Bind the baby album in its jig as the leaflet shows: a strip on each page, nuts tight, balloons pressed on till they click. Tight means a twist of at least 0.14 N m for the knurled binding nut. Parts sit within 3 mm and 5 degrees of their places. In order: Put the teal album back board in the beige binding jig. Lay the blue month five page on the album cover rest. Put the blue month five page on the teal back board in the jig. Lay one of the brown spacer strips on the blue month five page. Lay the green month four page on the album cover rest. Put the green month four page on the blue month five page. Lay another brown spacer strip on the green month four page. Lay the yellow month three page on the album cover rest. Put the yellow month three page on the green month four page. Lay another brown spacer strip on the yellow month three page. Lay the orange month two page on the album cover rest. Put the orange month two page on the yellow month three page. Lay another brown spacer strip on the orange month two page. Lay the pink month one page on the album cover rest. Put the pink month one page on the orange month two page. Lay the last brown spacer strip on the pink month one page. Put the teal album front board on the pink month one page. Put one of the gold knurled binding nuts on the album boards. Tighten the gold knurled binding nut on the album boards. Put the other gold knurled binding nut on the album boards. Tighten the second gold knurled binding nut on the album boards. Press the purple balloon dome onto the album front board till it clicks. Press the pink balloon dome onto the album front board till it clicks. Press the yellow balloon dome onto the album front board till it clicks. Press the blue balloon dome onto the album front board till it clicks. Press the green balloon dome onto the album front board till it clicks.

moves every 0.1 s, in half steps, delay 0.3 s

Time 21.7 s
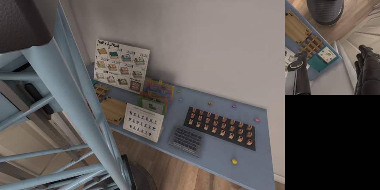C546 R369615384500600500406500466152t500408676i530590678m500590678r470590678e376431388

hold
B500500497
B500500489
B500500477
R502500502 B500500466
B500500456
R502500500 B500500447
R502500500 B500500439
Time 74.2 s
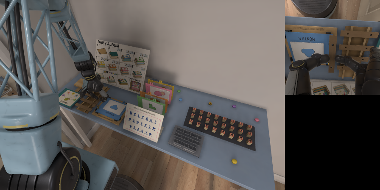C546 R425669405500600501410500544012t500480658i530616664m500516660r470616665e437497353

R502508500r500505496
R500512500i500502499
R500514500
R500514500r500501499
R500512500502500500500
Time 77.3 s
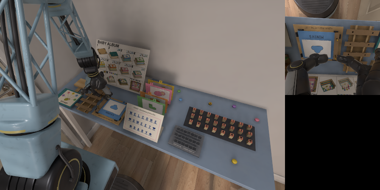C546 R430661403500600501410499544024t500475658i530624657m500522660r470623659e441492345

Rt500450520i500476517m500546519r500476515
Rt500444511i500472517m500552510r500480512
Rt500456501i500479511r500489505
Rr500498500
Rt500489497m500511498r500503497
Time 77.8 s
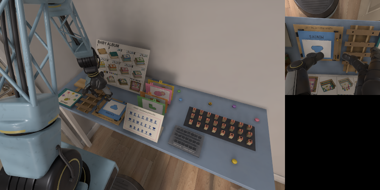C546 R431661403500600501410499544092t500443678i530607670m500558680r470601674e441492345

Rr500505497
R502496500t500500499i500497500m500500499r500500497
R515478496t500505500i500494501m500493500r500496498
R530454490t500508500i500492500m500490500r500492498
R547430484500502502500t500510500i500490500m500490500r500492498
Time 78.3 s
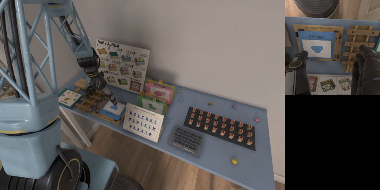C546 R431661403500600501410499544152t500408676i530591678m500589678r470589681e441492345

R559418482500506502500t500510500i500490500m500490500r500492499
R565420481498516500500t500509499i500490499m500490499r500491499
R565432481498524500500t500507499i500490499m500490499r500490499
R567448481498536500500t500506500i500489500m500490500r500490500
R569464481498548500500t500506500i500489500m500490500r500490500
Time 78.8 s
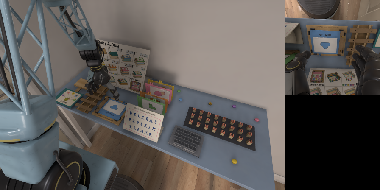C546 R442646400499600502411499547129t500421676i530577679m500574679r470577679e446483327

R567478479498560500500t500507500i500489500m500489500r500489500
R567490479498570500500t500509500i500489500m500488500r500489500
R567496479498574500500t500509500i500489500m500488500r500489500
R567498479498574500500t500510500i500489500m500488500r500489500
R567498481500576498500t500510500i500488500m500489500r500488500
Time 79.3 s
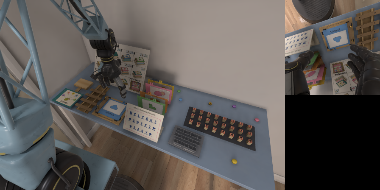C546 R459635394500600501439499579104t500430676i530560678m500558678r470561678e448479317

R567496481500576498500t500510500i500488500m500489500r500488500
R566496479498574500500t500510500i500488500m500488500r500488500
R563498480498570500500t500510500i500488500m500488500r500488500
R553500485498556498500t500510500i500488500m500488500r500488500
R536500489498538498500t500511500i500488500m500488500r500488500
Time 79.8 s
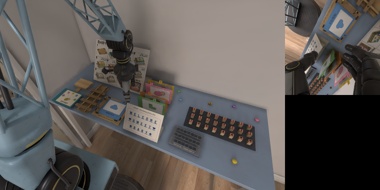C546 R478634389499600501506499600073t500444676i530543678m500540678r470544678e450479317

R517500494500520500500t500512500i500489500m500488500r500488500
R506500497t500512500i500489500m500489500r500489500
Rt500512500i500494500m500495500r500489500
Rt500512500i500495500m500496500r500495500
Rt500513500i500496500r500496500
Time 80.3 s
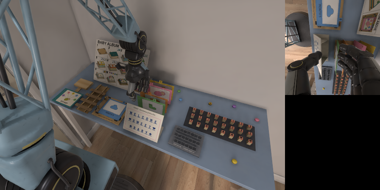C546 R488634386499600500543500590040t500459676i530525678m500522678r470526678e451480317

Rt500513500
Rt500501499i500499500r500498500
Rt500500499i500498500
R502500500t500503500i500499500
R521504497502500498500t500502500
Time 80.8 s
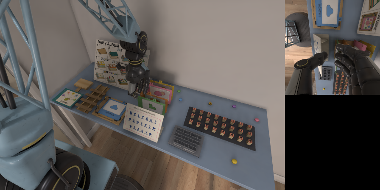C546 R488634386499600500543500590018t500476676i530518678m500517678r470518678e451480317

R540508491t500502500
R552512489505500497500t500501500
R558514490505500497500t500503500
R558514488505500497500t500501500
R556512488506500497500
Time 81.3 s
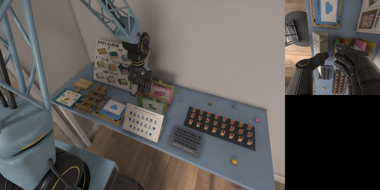C546 R494635385500600501543499590017t500477676i530517678m500517678r470517678e453480318

R546514490t500501500
R533518492502500498500
R518524498
R508526499t500502500
R502528500
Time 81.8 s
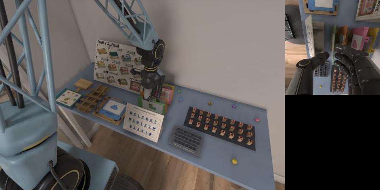C546 R508639382502600505543494590015t500479676i530517678m500517678r470517678e460482320

R500528502
R500516502
hold
hold
Rt500502500i500498500m500498500r500498500
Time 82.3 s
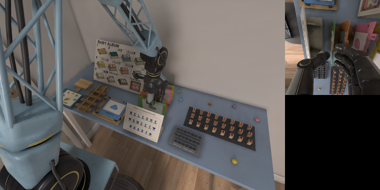C546 R509646382503600506543494590013t500480676i530517678m500517678r470517678e463485325

Rt500505500i500495500m500495500r500495500
Rm500495500r500495500
Rt500505500i500495500m500494500r500494500
Rt500505500i500495500m500494500r500494500
Rt500505500i500495500m500495500r500495500
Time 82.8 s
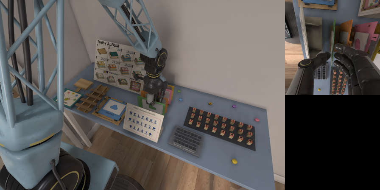C546 R509646382503600506543494590006t500484676i530513678m500513678r470513678e463485325

Rt500505500i500496500m500499500r500499500
Rt500508496i500496498m500495497r500495497
Rt500516491i500491495m500490495r500490495
Rt500523486i500487493m500485493r500486493
Rt500522487m500486494
Rt500522488r500486494
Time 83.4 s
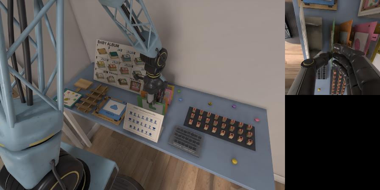C546 R509646382503600506543494590000t500489676i530509678m500509678r470509678e463485325

hold
hold
R500498498
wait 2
R498482498515500494500t500520490i500489495m500488495r500488495
R496466497528500488500t500516492i500491496m500490496r500490496
R493452495532500486500t500513494i500493497m500492497r500492497
R488448502528500488500t500511495i500494498r500493497
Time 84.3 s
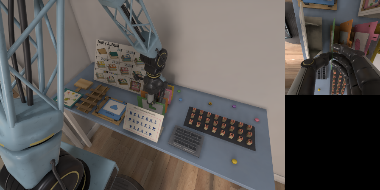C546 R509646382505599510542489590000t500490675i530508677m500508678r470508678e462484322

R474446511519500491500t500509496i500495498m500493497r500494498
R455448520511500493500t500508496
R433466533t500507497i500495498m500494497r500495498
R416488541i500496498e471496492
R409498544t500507497m500494498r500496498e484498502
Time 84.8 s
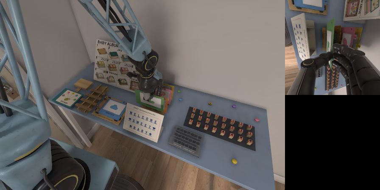C546 R504632384515594530540466585000t500489675i530509678m500509678r470508678e452476304

R409498544e487500506
R405500547i500496499m500495498r500496499e490500513
R402502549t500506498e494504517
R400502549500500502500e492506525
R400502551498500502500e489508533
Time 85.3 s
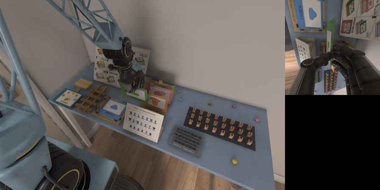C546 R480630396515594530540466585000t500489675i530509678m500509678r470508678e447476305

R400502555495500503500
R397504559493500505500r500497498
R395504560491500505500
R395506560491500505500
R397508562491500507500
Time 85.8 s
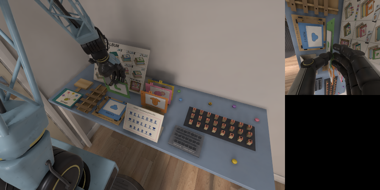C546 R452631410513595527541470586000t500488675i530509678m500509678r470508678e443478315

R398506563489500507500
R398506563489500507500
R397506562491500507500
R397508560491500507500
R397508560491500505500
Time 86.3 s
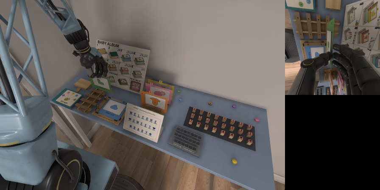C546 R424632426509598517542481589000t500489675i530509678m500509678r470508678e439485333

R398508563489500505500
R400508563489500507500e479552576
R410514564487498508500e477560580
R428524569480496511500e464572584
R448532570474496513500e460584587
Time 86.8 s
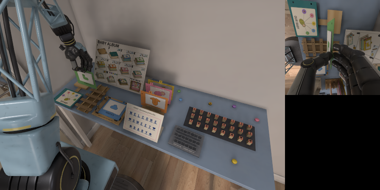C546 R396634443504600507543492590000t500489675i530509678m500509678r470508678e432497353

R473538561472496514500e472588583
R491538553472496514500e483590578
R499538550474496515500e486596575
R500538546474496513500e483600568
R502538541476496511500e481600562
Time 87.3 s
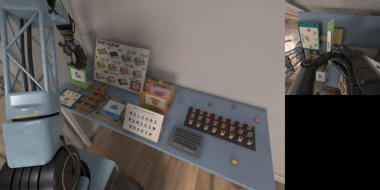C546 R384642459494598483539518590000t500489675i530509678m500509678r470508678e424519375

R505536537479496509500e482602556
R505536537479496509500e483610552
R504542531483496508500e488602543
R505548521489498505500
R506552515
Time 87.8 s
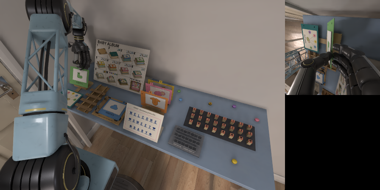C546 R384652470486591461533541585000t500489675i530508678m500509678r470508678e418547392

R506554515
R504552513500500500500t500505498i500496498m500493497r500496499
R506544513
R509526511
hold
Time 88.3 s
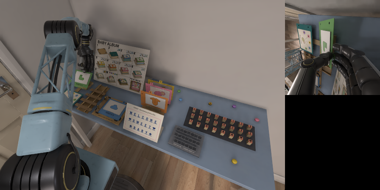C546 R385665475484588456531547583000t500489675i530508678m500512680r470508678e418566398

hold
R502502500
Ri500498499m500491496
R502500502t500503499i500499499m500496498r500499499
R503498505504500499500t500499500i500501500m500499500r500501500
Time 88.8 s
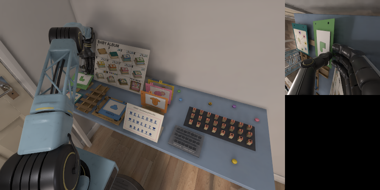C546 R386668476484588456531547583002t500489675i530507677m500514681r470507678e418570399

R503496506506500497500m500500499
R503496506t500499500i500501500m500500499r500501500
R503494506504500499500t500499500i500502500m500500499r500502500
R503494505504500499500t500498500i500503500m500501499r500503500
R500478498511500495500t500493500i500506500m500505499r500507500
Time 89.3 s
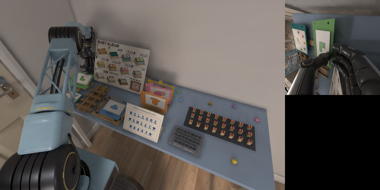C546 R386667477485589458531545584006t500487675i530508677m500517681r470508678e418569399

R493458489517500492500t500488500i500510500m500507497r500511500
R491444481521492493500t500484500i500513501m500509497r500512500
R487446476525476495500t500486500i500514501m500508498r500513500
R485462476525454497500t500488501i500512501m500508500r500512501
R485482478520432503500t500489500i500511500m500508500r500512500
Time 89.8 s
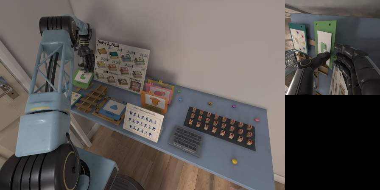C546 R386660476489594468531534589023t500477675i530518677m500523678r470518678e416553394

R487502480515416506500t500489500i500511500m500509500r500512500
R487510480515408508500t500488500i500512500m500511500r500512500
R485508478515406510500t500488500i500512500m500511500r500512500
R485506480515406508500t500488500i500512500m500512500r500512500
R489508480515406508500t500488500i500512500m500512500r500512500
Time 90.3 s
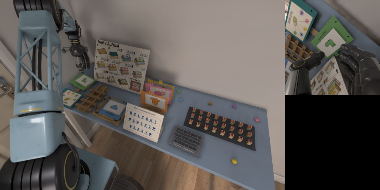C546 R382657471501599483469516594053t500460676i530536678m500537678r470537678e415535385

R487508480515404510500t500488500i500512500m500512500r500512500
R488508482511404508500t500487500i500512500m500511500r500512500
R491508489505406505500t500487500i500511500m500511500r500511500
R493506493501406504500t500487500i500511500m500512500r500511500
R495506495500404502500t500488500i500511500m500512500r500511500
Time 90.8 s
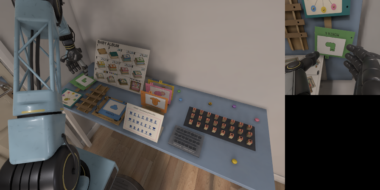C546 R379659466501600498406502535087t500443676i530554678m500554678r470554678e422527380

R495506495500404502500t500488500i500512500m500512500r500512500
R492506497500404502500t500487500i500512500m500511500r500512500
R494504497500406500500t500489500i500512500m500511500r500512500
R495504495500406500500t500489500i500511500m500511500r500511500
R494504497500418500500t500491501i500511500m500510500r500510500
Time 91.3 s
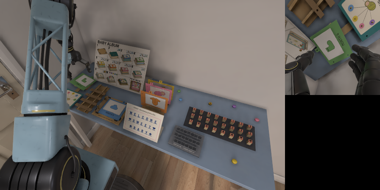C546 R377660464500600500414500448123t500426676i530572679m500572678r470572678e432530383

R496504499500438502500t500488500i500510500m500510500r500507501
R496502497500462502500i500507500m500507500r500507500
Rm500504500
R500500500500498500500i500501500
hold
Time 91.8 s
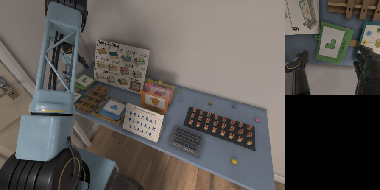C546 R375661464500600500464500407152t500409676i530590678m500589678r470588679e438534386

hold
hold
R504516499498516500500t500502500i500498500m500498500r500498500
R506536499498530500500t500505500i500495500m500495500r500495500
R506548501498534502500t500505500
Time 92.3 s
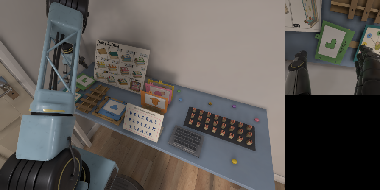C546 R375662464500600500465500406152t500407676i530591678m500590678r470590678e438534386

R504544501498530502500t500504500i500496500m500496500r500496500
R504538499498520502500t500503500i500496500m500496500r500496500
R500532500500508500500t500503500i500496500m500496500r500496500
R500528500t500503499
R500524498t500501500i500501500m500501500r500501500
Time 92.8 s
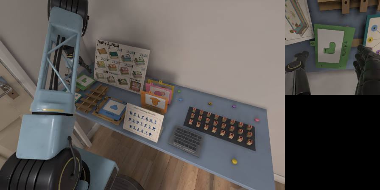C546 R376672464499600498442497418146t500413677i530584679m500583678r470583679e436539389

R502516498t500503501i500499500m500498500r500499500
Rt500501500i500500499m500500499r500500499
Rt500502500i500499500m500499500r500499500
Rt500505501i500498501m500498501r500498501
Rt500500499i500499500m500498500r500499500
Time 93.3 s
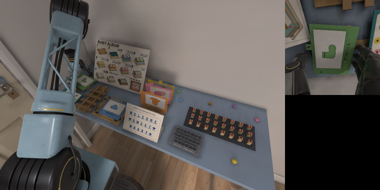C546 R377677464499600498442498419140t500417677i530581678m500580678r470580678e435542390

Rt500503499i500495500m500495500r500495500
Rt500505499i500492499m500493499r500492499
Rt500509500i500490500m500491500r500490500
Rt500508500i500496500m500496500r500496500
Rt500497500m500499500r500501500
Rt500500501i500498500m500498500r500499500
Rt500503502i500497501m500497501r500497501
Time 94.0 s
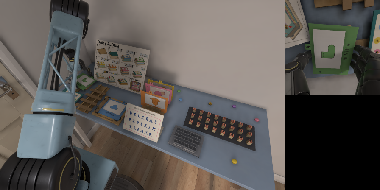C546 R377677464499600498442498419126t500423676i530573678m500573678r470572678e435541390

R500500500i500498500
Rt500506501i500496501m500496501r500495501
Rr500496500
Rm500496500
hold
R500496500
R499474496
R500452488
R504448468
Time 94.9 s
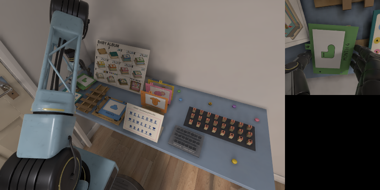C546 R376677464499600498442497419126t500422676i530572678m500572678r470572678e435541390

R513458449
R529470423
R545476405500498500500
R566486402498494500500
R579494408498490500500
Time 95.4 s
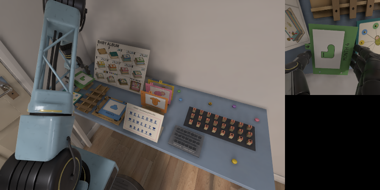C546 R379666453499600499442498419126t500422676i530572678m500572678r470571678e439528382

R587500411498488502500
R587498409498488502500
R587498409498488500500
R589498411498490500500
R592500416498492500500
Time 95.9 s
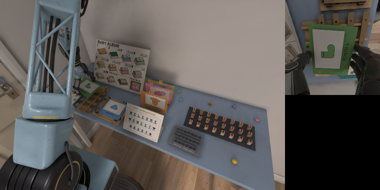C546 R400664428499600499449498414126t500422676i530572678m500572678r470571678e452511367

R595502422498492500500
R599506429496494499500
R604506436496496499500
R605508444
R598508451
